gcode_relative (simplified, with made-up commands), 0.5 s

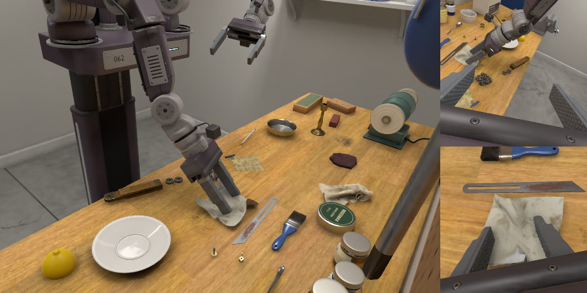R 615 -151 918, 58 22 -79, 35 -94 0, 60. L 382 124 1180, 21 -87 -44, -96 -27 8, 110. Camera 949 -641 1395, -53 69 -49, 77 63 6

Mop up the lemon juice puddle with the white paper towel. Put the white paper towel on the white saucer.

T1 G91 G1 X-14.1 Y1.0 Z0.1
T2 G91 G1 X0.0 Y0.7 Z-0.1
